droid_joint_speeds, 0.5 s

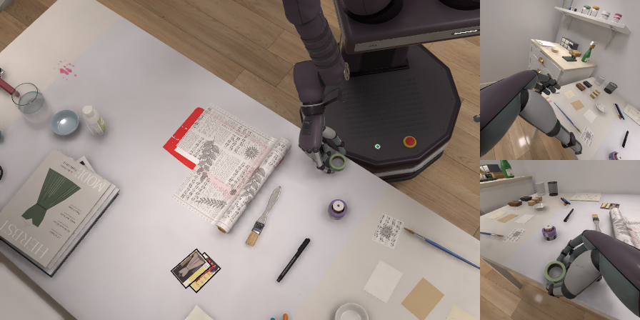R joints 31 32 4 142 -13 -48 27, 483 -307 767, 39 49 -78, 78 -63 -1, 28, tips 15 9 139, 15 70 140, 7 35 79, -9 33 68, -22 32 62. L joints -31 18 -11 126 18 -21 35, 603 16 1022, 34 -73 -58, -91 -42 -1, 114, tips 15 24 137, 21 -109 141, 4 -109 141, -13 -110 136, -28 -111 118. Torso joints 491. Camera 1136 -549 2209, -44 -1 -90, 12 99 -7

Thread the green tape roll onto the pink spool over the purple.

[-0.03, -0.11, 0.02, 0.04, 0.06, 0.05, 0.03, 0.78, 0.000, 0.002, 0.000, 0.000, 0.002, 0.001, 0.000, 0.000, -0.002, 0.000, -0.002, 0.000, 0.000, 0.000, 0.000, 0.00, 0.00, 0.00, 0.00, 0.00, 0.00, 0.00, 0.00, 0.000, 0.000, 0.000, 0.000, 0.000, 0.000, 0.000, 0.000, 0.000, 0.000, 0.000, 0.000, 0.000, 0.000, 0.000, 0.000]
